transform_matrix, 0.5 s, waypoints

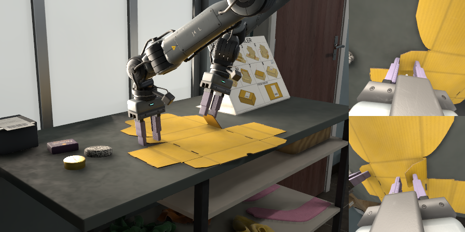R 293 46 59, -1 35 -94, 2 -94 -35, 32. L 285 278 18, 0 -11 -99, 3 -99 11, 40. Base. Camera -664 906 384, 77 -58 -25, -60 -80 1
right matrix: 1.000 0.023 -0.011 0.293 0.025 -0.936 0.351 0.046 -0.002 -0.351 -0.936 0.059; gripper: 0.032
left matrix: 1.000 0.030 0.004 0.285 0.030 -0.994 -0.105 0.278 0.001 0.105 -0.994 0.018; gripper: 0.040
base: 0.000 0.000 0.000

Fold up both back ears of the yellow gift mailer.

right matrix: 1.000 0.023 -0.011 0.293 0.025 -0.920 0.392 0.065 -0.001 -0.392 -0.920 0.035
left matrix: 1.000 0.030 0.004 0.285 0.030 -0.994 -0.106 0.278 0.001 0.106 -0.994 0.018
